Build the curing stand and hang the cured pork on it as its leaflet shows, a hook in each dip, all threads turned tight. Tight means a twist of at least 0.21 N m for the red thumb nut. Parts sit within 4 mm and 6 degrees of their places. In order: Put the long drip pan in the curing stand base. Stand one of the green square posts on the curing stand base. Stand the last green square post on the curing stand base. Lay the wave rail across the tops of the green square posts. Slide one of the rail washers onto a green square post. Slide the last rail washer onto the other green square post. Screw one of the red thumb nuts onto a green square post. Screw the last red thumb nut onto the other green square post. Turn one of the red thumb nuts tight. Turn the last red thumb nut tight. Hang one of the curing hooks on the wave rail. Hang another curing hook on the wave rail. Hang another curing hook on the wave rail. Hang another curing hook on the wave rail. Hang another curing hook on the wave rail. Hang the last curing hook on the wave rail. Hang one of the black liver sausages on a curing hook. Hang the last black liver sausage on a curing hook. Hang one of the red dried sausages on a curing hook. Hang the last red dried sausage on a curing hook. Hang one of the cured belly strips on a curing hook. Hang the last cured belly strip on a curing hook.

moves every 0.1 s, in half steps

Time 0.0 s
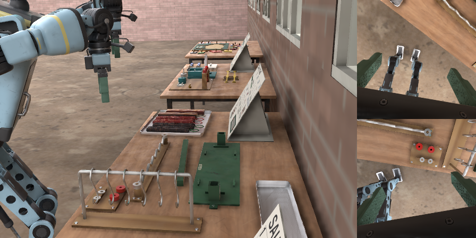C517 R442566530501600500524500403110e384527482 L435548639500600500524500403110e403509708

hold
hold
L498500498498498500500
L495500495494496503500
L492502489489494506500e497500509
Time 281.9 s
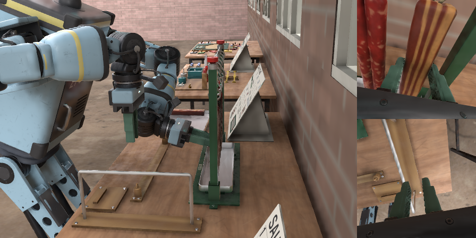C517 R469579471501600499485499401020e405525427 L523601526595527485484501401040e486553601

hold
L500500500
hold
L496500500
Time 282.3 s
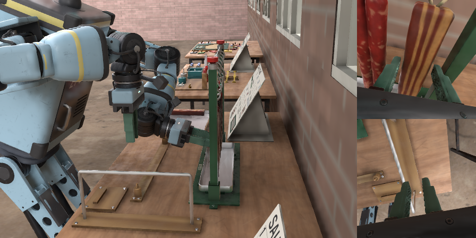C517 R469579471501600499485499401020e405526427 L523601526595527485484500401052e486553601

L470496505
L445494514498500500500
L442498538488496505497e507506524
L457504564478492511500e516508549
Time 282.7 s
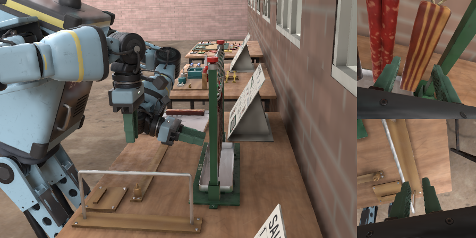C517 R469579471501600499485500401020e405525427 L514600530595528485485497401049e487554604

L477508581473490515500e519512573
L494512588469488517500e518516589
L504510590467488515500e514514595
L504512590467486515500e508514598
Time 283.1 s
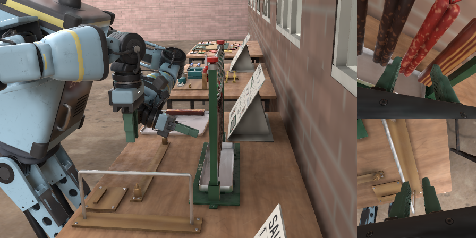C517 R469579471501600499485499401020e405525427 L512602548592536485494474404049e491556622

L502512588469486517500e502512598
L502512588469486517500e496510598
L502512590469484517500e490510600
L502510588471484515500e482506601
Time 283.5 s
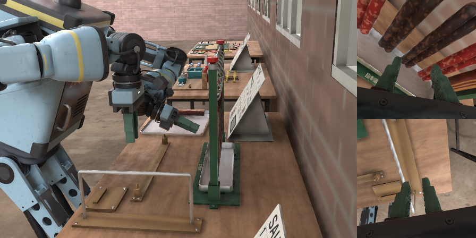C517 R469579471501600499485500401020e405526427 L512604568588544486510452413049e491559644

L502510588471484515500e476502601
L500512588471482517500e462512606
L498512588471482517500e447522610
L498508590471480515500e433522611
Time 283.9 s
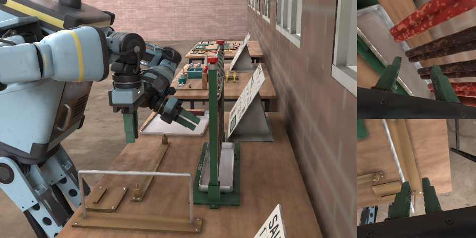C517 R469579471501600499485500401020e405525427 L512607587584552486527436428049e483561667

L498510590473480515500e432510601
L498510588473480515500e428502595
L496510586473480517500e422498589
L496510588475478517500e421486583
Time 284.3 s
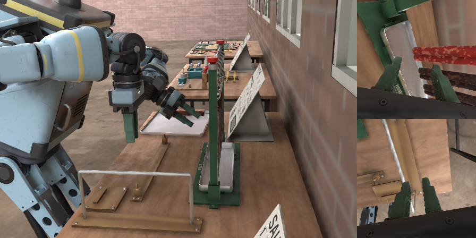C517 R469579471501600499485500401020e405526427 L512609606579560487546428448049e468562689

L496508588475478515500
L494508586475478515500
L494510588475476515500
L494508586475476515500
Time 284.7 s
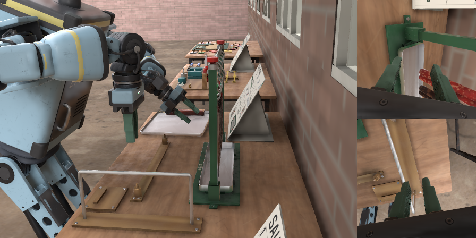C517 R469579471501600499485499401020e405525427 L511610625574566488561427471049e453554704

L493506572481480513500
L494504558484484511500
L496506550486486511500
L496506546488486508500
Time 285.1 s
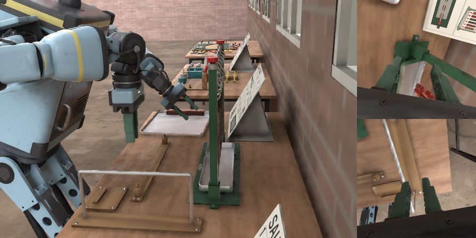C517 R469579471501600499485499401020e405525427 L510611639569571488570430490049e442546711

L496504538490490506500
L497504530492492504500
L499502528494492504500
L497504528494490506500
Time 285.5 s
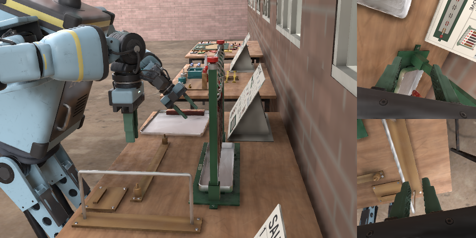C517 R469579471501600499485499401020e405525427 L509612646567574489574433499049e435544714

L497502530494490504500
L497502528492492504500
L497502528492492504500
L499502528494492504500
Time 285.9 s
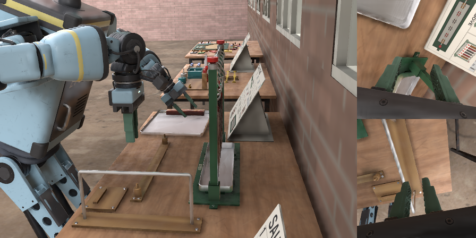C517 R469579471501600499485499401020e405525427 L509613652565575489576436508049e430542715

L497502528494492504500
L497500526494492504500e478496505
L497502528494490506500e476504503
L499502528494490504500
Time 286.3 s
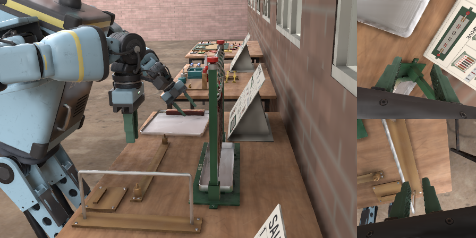C517 R469579471501600499485499401020e405526427 L508613657562577489578439515049e426541716

L498502538492488506500e450536498
L493506562486480511500e424556493
L491504582483472515500e424544493
L490504589481470515500e444518494
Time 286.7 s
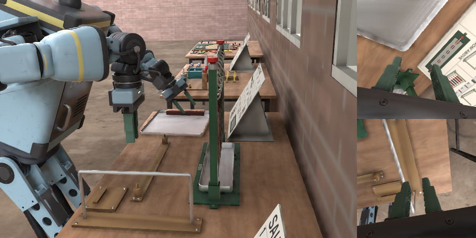C517 R469579471501600499485499401020e405525427 L508614670558581490579447532049e412550715

L490506589483470515500e460508496
L492506586483470515500e470508495
L492502586483470515500e480504497
L492500586485468515500
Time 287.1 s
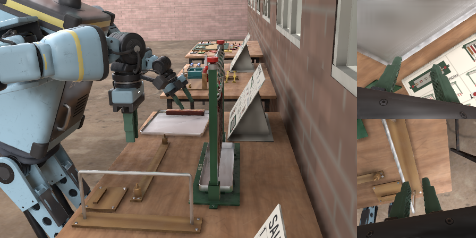C517 R469578471501600499485500401020e405525427 L506614689551585490574462556049e405551715

L490504587487468517500
L494500584487468515500
L494500584487468515500
L492500586487466515500e512490503
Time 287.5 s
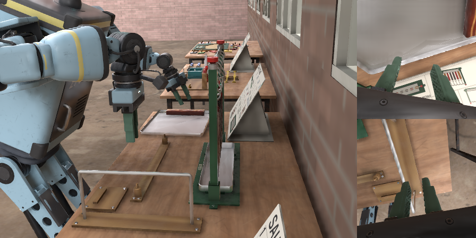C517 R469578471501600499485499401020e405526427 L505615707543590492562477575049e405552714

L492500586489466514500
L492500584489466514500
L492500586489466514500
L492498586491466514500
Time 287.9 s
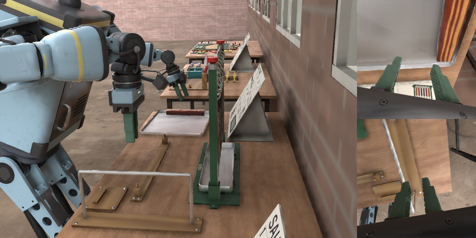C517 R469579471501600499485499401020e405525427 L503614726534594493542491590049e409549715

L493508582493468514500
L493528576493468512500e546472506
L495542560494476510500
L495552534498486506500
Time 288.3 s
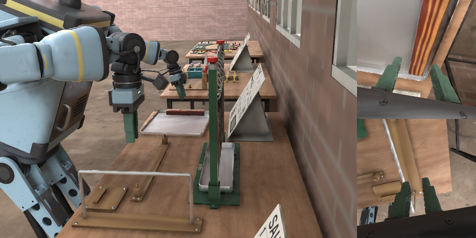C517 R469579471501600499485499401020e405526427 L502620742527596494522500598049e419544716

L499544512
L498524502
hold
hold
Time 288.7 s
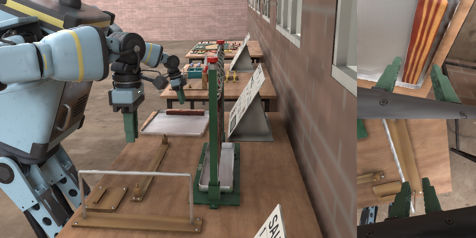C517 R469578471501600499485499401020e405525427 L502625744526596495520500598049e423543716

hold
L502522500
L502542500
L502544500
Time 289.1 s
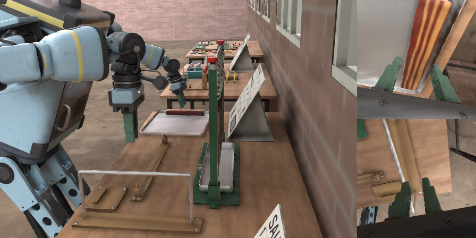C517 R469579471501600499485499401020e405525427 L502631744526596495520500598049e425543716

L502542500
L500540498
L500534498
L500522498
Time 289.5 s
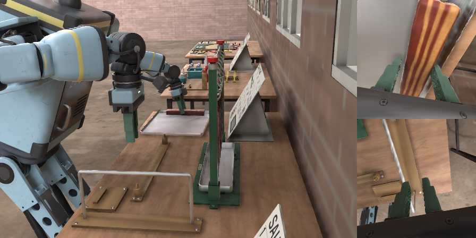C517 R469579471501600499485499401020e405525427 L502639744526596495519500598049e427551714

hold
L500502500
L500500500500500500460
L500500500500500500460
L500500500500500500460
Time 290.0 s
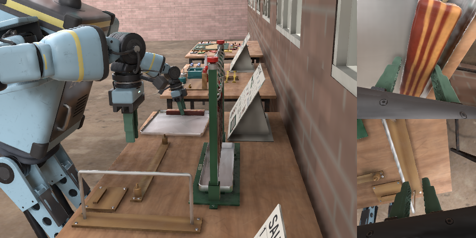C517 R469579471501600499485499401020e405525427 L502639744526596495519500598049e427552714

hold
hold
L500500500500500500490
L500500500500500500490
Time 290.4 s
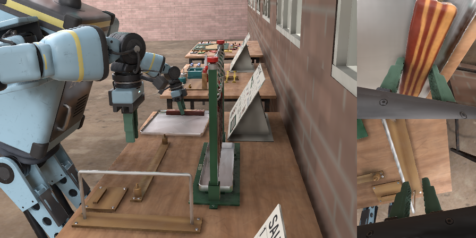C517 R469579471501600499485499401020e405525427 L502639744526596495519500598041e427552714

L500486500500502500490
L500466500500502500490
L502454498500502498500
L502458490502506498500
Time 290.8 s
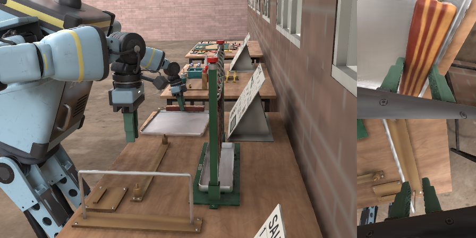C517 R469578471501600499485499401020e405525427 L502633743527596495521499598040e426545715

L503470478502512496500e482476507
L505478472504518494500e468506503
L503480474504518492500
L505482474506518492500
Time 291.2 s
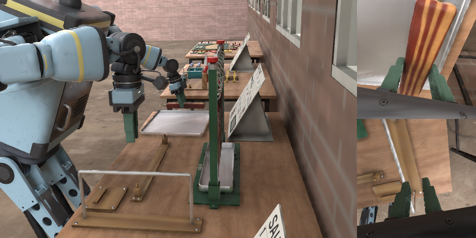C517 R469579471501600499485499401020e405526427 L503628737531595494533495594040e421544716

L505488472506520492500
L503494480504514494500
hold
hold
hold
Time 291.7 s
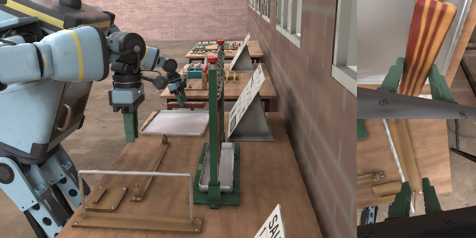C517 R469578471501600499485499401020e405526427 L504627734533594494540492591040e417545716

L501494486502508496500
L505490472506518492500
L504490460508526490500
L508488454509530488500
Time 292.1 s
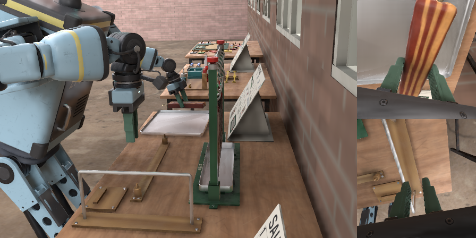C517 R469579471501600499485499401020e405526427 L504625729537593493550487586040e413547716

L508486450511532486500
L508486448513532485500
L508486448513532485500
L510484448513532485500e482498499
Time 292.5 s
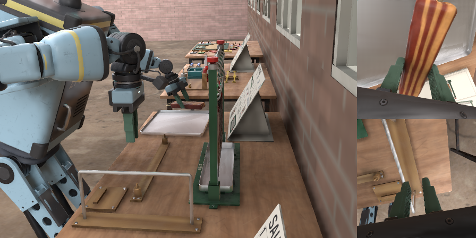C517 R469579471501600499485499401020e405526427 L506623719544589492565474572040e408549715

L508486448513530485500
L508486448513530485500
L508486448515530485500
L508484448517530485500
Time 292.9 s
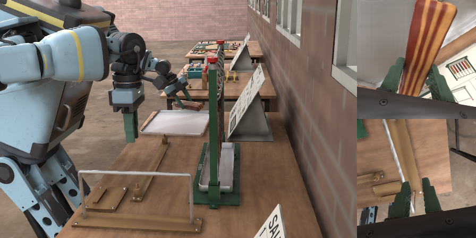C517 R469579471501600499485499401020e405526427 L507620706553584491576458549040e404550715

L508486448517530485500
L508486448517530485500
L508486448517528485500
L506484448517528485500
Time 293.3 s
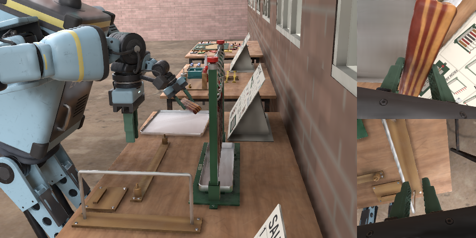C517 R469579471501600499485499401020e405525427 L509617695560579490579444525040e403551714

L506484448519528483500e496498500
L508484448519526483500e502500500
L508486448519526485500
L508484448521526485500
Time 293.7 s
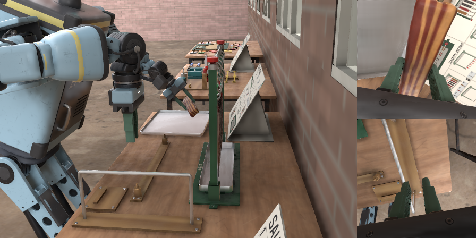C517 R469578471501600499485499401020e405525427 L510614684567573489574433500040e403551714

L508486448523526485500
L508484448523526483500
L508484448521524483500
L506486448521524485500
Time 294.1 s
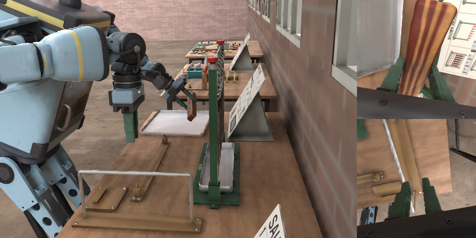C517 R469579471501600499485499401020e405525427 L511611672573567488563426475040e404555713

L506486448523524485500e518510497
L508484448525522485500e522510499
L508484448525522483500e522512497
L506484448525522483500e522518493
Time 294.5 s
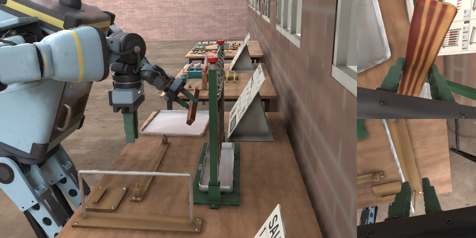C517 R469579471500600499485499401020e405526427 L512608662578561487550427454040e408557713

L506484448525520485500e524520493
L506486448525520485500e526520493
L508482446527520483500
L506484448527520483500
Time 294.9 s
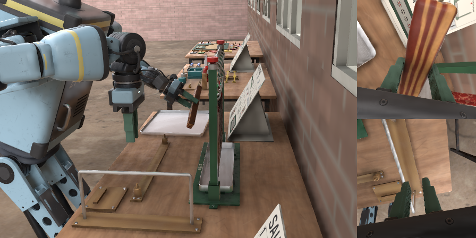C517 R469578471501600499485499401020e405525427 L514605650584553486530434431040e414562711

L506484448527518485500
L506484446527518485500
L506484446527516483500
L506484448529516483500
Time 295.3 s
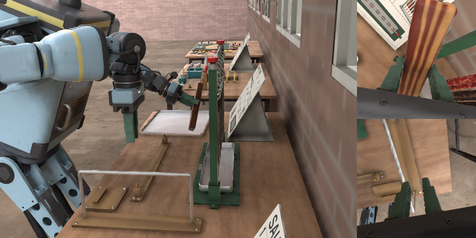C517 R469579471501600499485499401020e405525427 L515602639588545486513448416040e418571706

L506484448529516485500
L506484448529516485500e529534473
L506486448529514483500e527536471
L506484448529512483500
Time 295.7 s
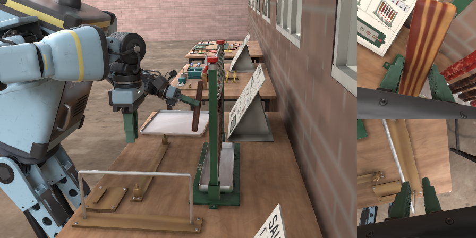C517 R469579471501600499485499401020e405525427 L516599627592537485498468405040e424580700

L506484448531512485500
L508484448531512485500
L520486449529510485500
L534486453525510485500
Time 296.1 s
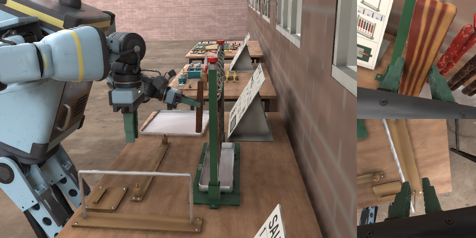C517 R469578471501600499485499401020e405525427 L518595616594529485487491401040e430588691

L547490464518506491500
L547496480508502496500e539508476
L532500493
hold
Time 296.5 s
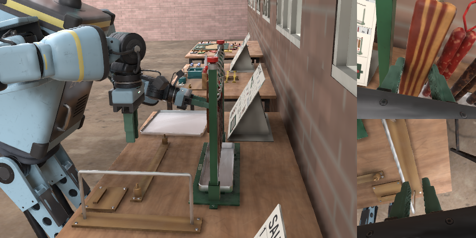C517 R469579471501600499485499401020e405525427 L527594611595526485485500401040e437591686

L500498500
hold
hold
hold
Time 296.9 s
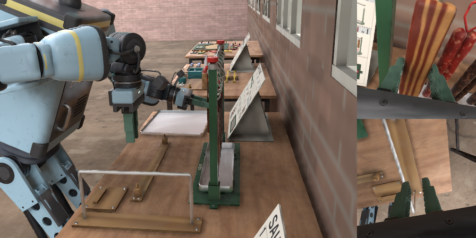C517 R469579471501600499485499401020e405525427 L527594611595526485484500401040e437591686

L514500499
L530502497500502500500
L536502494
L532504495
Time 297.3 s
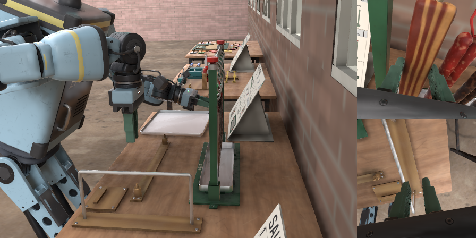C517 R469579471501600499485499401020e405525427 L533595610595526484484500401040e440591684

L524510497
L514522499
L506528500
L500530498
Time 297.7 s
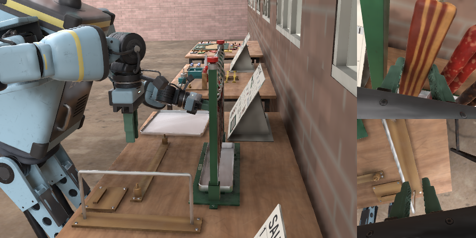C517 R469579471501600499485499401020e405525427 L536600610595526484484500401040e441592682

L498518500
L498506500
hold
hold
L500500500500500500512
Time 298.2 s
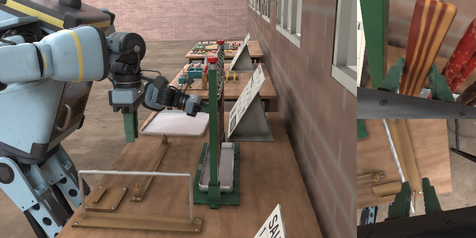C517 R469579471501600499485499401020e405525427 L536601610595526484484500401040e439593681

hold
hold
hold
L488498503
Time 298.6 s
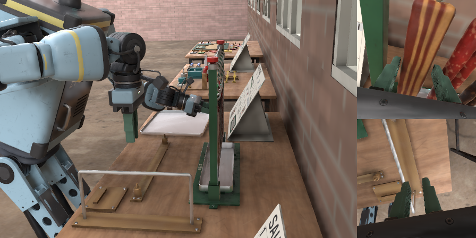C517 R469579471501600499485499401020e405525427 L536601610595526484484500401052e440593681

L466496505e485494517
L446496512e469488527
L433496521e455484536
L431498535e448476544
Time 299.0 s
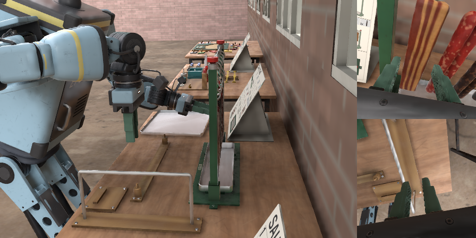C517 R469578471501600499485499401020e405525427 L526600612595526484484500401052e433591687

L436504549500498500500e446466554
L448504548
L462504540
L475504525
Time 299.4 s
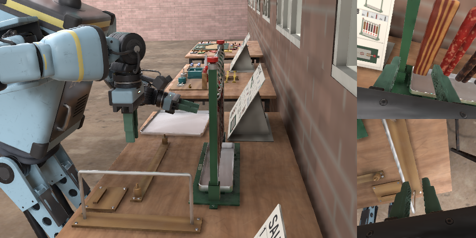C517 R469579471501600499485499401020e405525427 L514601622595526485484500401052e424583697

L491502512
hold
hold
hold
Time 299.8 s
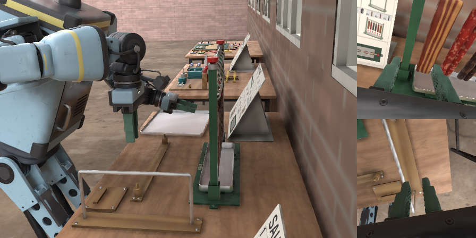C517 R469579471501600499485499401020e405525427 L513602624595526485484500401052e422582699

hold
hold
hold
hold
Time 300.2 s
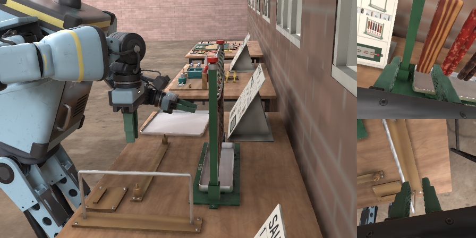C517 R469579471501600499485499401020e405525427 L513602624595526485484500401052e422582699

hold
